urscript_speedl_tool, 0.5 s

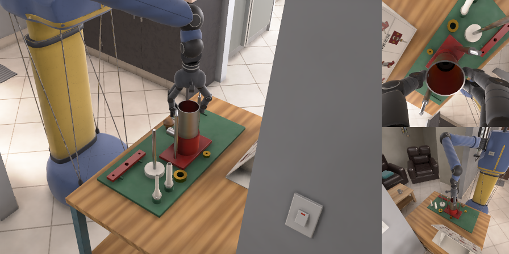R 35 937 1271, 0 100 3, -100 0 -1, 75, tips 0 -50 176, 15 47 178, -15 47 178. Base. Camera 2030, 3 63 78, 100 -5 0

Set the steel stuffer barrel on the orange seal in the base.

speedl(in_tool([0.001, 0.001, 0.012, 0.00, 0.00, 0.00]), a=5)
rq_move(155)
set_thumb([0.000, -0.007, 0.004])
set_index([0.000, 0.006, 0.004])
set_middle([0.000, 0.007, 0.004])
set_base([0.000, 0.000, 0.000])
